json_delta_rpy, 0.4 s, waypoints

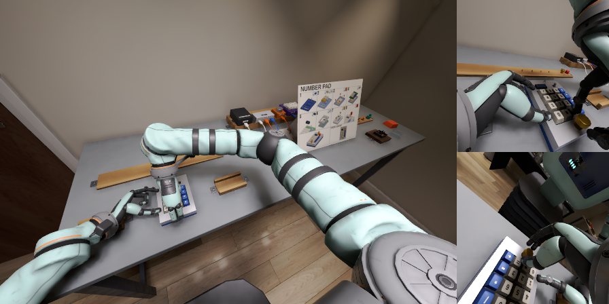R 396 -11 52, -1 1 -100, -99 13 1, 23, tips 12 22 105, 20 57 105, 6 57 106. L 457 46 35, -1 -87 -50, -100 2 0, 38, tips 16 -5 105, 16 -73 106, 6 -37 61. Base. Camera 175 -35 489, 62 -34 -71, -40 -91 8

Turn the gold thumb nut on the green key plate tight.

{"right": {"position": {"x": 0.9, "y": -0.6, "z": -0.3}, "rotation": {"roll": -0.4, "pitch": -0.5, "yaw": 2.1}, "thumb": {"thumb_x": -0.2, "thumb_y": 0.1, "thumb_z": 0.0}, "index": {"index_x": 0.0, "index_y": 0.1, "index_z": 0.0}, "middle": {"middle_x": 0.0, "middle_y": 0.1, "middle_z": 0.0}}, "left": {"position": {"x": 0.2, "y": -0.1, "z": -3.8}, "rotation": {"roll": 0.4, "pitch": 0.5, "yaw": 0.0}, "grip": 0.46, "thumb": {"thumb_x": -3.9, "thumb_y": -0.1, "thumb_z": -0.1}, "index": {"index_x": -3.5, "index_y": 0.5, "index_z": -0.4}, "middle": {"middle_x": 0.0, "middle_y": 0.0, "middle_z": -0.1}}, "base": {"forward": 0.1, "left": 0.0, "turn_left": 0.0}}
